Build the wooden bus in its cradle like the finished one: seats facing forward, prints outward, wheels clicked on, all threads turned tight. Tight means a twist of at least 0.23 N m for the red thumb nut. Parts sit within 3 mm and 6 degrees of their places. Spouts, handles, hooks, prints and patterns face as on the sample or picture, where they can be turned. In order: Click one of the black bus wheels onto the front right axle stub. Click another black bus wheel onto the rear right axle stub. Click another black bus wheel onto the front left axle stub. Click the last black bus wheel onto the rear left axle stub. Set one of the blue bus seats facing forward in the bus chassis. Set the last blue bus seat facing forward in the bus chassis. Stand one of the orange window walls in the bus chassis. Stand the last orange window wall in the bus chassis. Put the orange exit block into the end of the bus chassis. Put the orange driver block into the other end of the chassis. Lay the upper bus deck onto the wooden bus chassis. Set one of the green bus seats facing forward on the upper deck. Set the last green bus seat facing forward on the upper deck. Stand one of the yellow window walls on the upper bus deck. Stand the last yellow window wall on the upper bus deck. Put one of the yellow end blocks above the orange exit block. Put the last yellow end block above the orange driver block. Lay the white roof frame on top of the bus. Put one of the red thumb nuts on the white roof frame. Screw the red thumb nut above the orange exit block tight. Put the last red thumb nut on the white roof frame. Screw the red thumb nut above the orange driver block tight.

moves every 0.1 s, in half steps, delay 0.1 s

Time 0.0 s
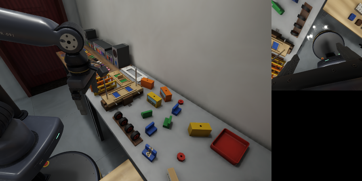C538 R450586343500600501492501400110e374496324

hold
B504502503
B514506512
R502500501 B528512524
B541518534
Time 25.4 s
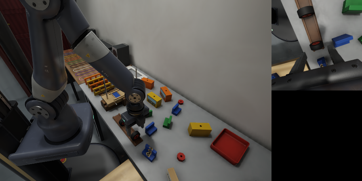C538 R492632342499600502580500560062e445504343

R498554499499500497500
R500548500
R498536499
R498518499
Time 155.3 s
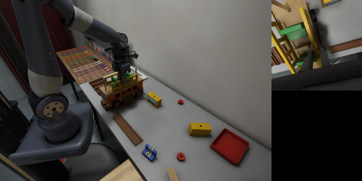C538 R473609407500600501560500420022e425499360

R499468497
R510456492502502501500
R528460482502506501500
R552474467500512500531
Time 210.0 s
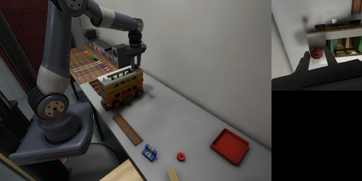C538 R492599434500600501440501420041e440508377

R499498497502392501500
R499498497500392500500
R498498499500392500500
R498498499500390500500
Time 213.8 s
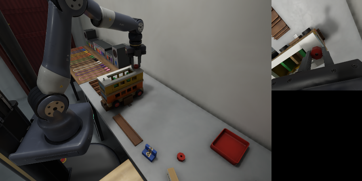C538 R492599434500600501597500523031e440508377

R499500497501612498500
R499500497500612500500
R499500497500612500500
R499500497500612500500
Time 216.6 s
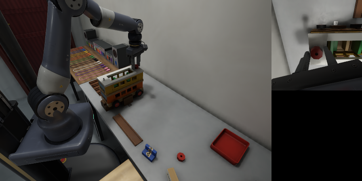C538 R492599434501600501448501415041e440508377

R499498497499392502500
R498500499499390502500
R498500499500392500500
R499498497500390500500
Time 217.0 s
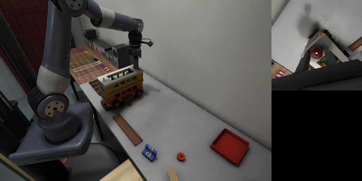C538 R492599434500600501535501406041e440508377

R499498497500390500500
R499498497500390500500
R499498497500392500500
R499498497500390500500
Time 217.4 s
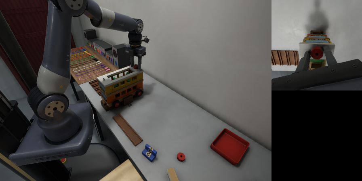C538 R492599434500600501588500452041e440508377

R499500497500392500500
R498500499500390500500
R498498499500390500500
R499498497500390500500
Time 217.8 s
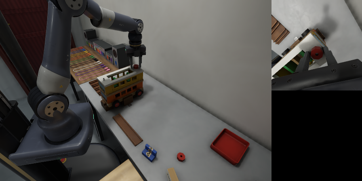C538 R492599434500600501595500531041e440508377

R499498497500392500500
R499498497500390500500
R499498497500390500500
R499498497500390500500
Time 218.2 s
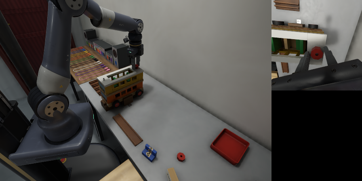C538 R492599434500600501542499591041e440508377

R499498497500392500500
R498498499500398500480
R498498499500430500500
R499500497500464500500
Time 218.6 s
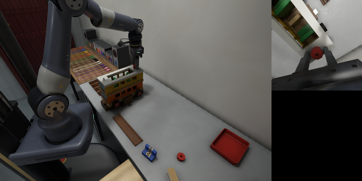C538 R492599434500600500458500591033e440508377

hold
R501500498503496499500
hold
hold
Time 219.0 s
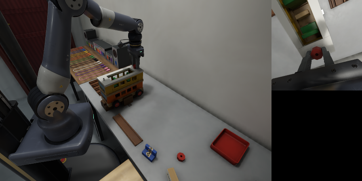C538 R492599434500600501449500586031e440508377

R501498498502532501500
R501498498502566501500
R501498498503590499500
R501498498503606499500
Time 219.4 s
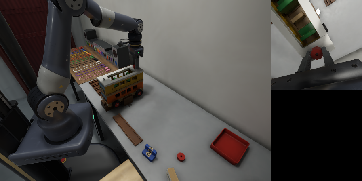C538 R492599434500600500470500595031e440508377

R501498498501612498500
R499498497501612498500
R499498497501612498500
R499498497501612498500
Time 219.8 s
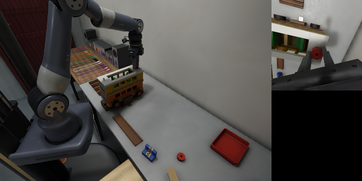C538 R492599434500600500548500588031e440508377

R499498497501610498500
R499498497501612498500
R499498497501614498500
R498498496501612498500
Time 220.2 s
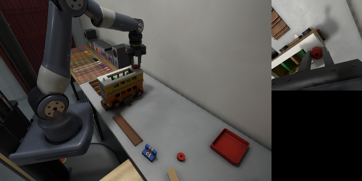C538 R493599434499600501597500523031e440508377

R498498496499610497500
R498498496498612499500
R498498496498612499500
R498498496498612499500
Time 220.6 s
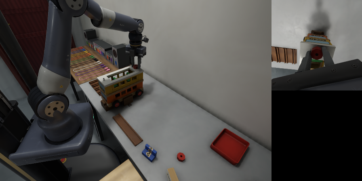C538 R493599434500600501576501435031e440508377

R498498496498612499500
R497498498498612499500
R497498498500612500500
R497498498500610500500
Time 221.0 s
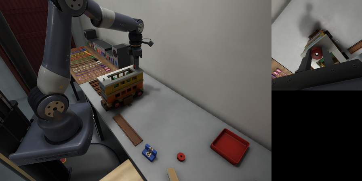C538 R493599434500600501512501401031e440508377

R497498498500610500500
R497498498500612500500
R497498498499612502500
R497498498499614502500
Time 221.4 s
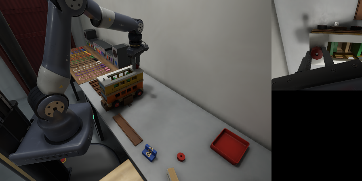C538 R493599434500600501435501424031e440508377

R498498499500612500500
R498498499502612501500
R498498499502612501500
R498498499502606501510
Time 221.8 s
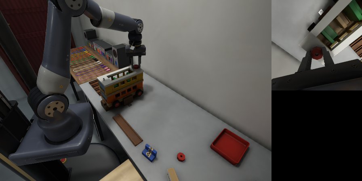C538 R493599434500600501400501498031e440508377

R498498499502574501500
hold
R499500497500466500500
R499500497500416500500
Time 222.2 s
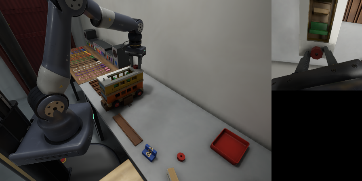C538 R492599434500600501413500549041e440508377

R498498499500394500500
R499498497500392500500
R499498497500392500500
R499498497500392500500
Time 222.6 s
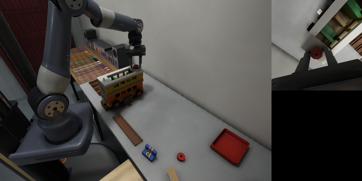C538 R492599434500600501402500481041e440508377

R499498497500392500500
R499500497500390500500
R499500497500392500500
R498498499500390500500
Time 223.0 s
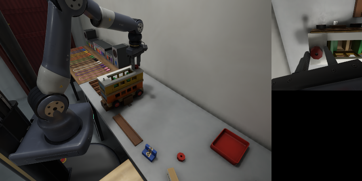C538 R492599434500600501447501415041e440508377

R498498499500390500500
R499498497500390500500
R499498497500392500500
R499498497500390500500
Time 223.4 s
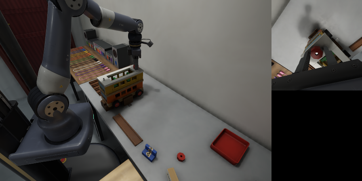C538 R492600434500600501525501403041e440508377

R499498497500390500500
R499498497500392500500
R498498499500392500500
R498500499500392500500
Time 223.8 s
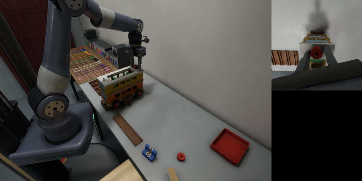C538 R492599434500600501588501452041e440508377

R499500497500390500500
R499498497500390500500
R499498497500392500500
R499498497500392500500
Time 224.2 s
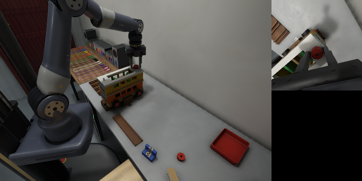C538 R492599434500600501591500541041e440508377

R499498497501392498500
R499498497501392498500
R499498497500390500500
R498500499500390500500
